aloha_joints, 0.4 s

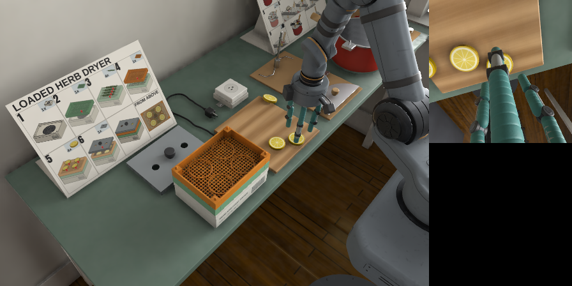R joints 29 -13 33 132 -3 18 -48, 467 -149 58, 0 1 -100, 44 -90 -1, 64. Torso joints 769. Base. Camera 104 610 888, 46 -48 -74, -72 -69 0
[0.498, -0.221, 0.572, 2.303, -0.050, 0.313, -0.842, 0.50, 0.769, 0.000, 0.000, 0.000]

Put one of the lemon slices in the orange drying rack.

[0.493, -0.218, 0.594, 2.307, -0.051, 0.276, -0.819, 0.50, 0.769, 0.000, 0.000, 0.000]
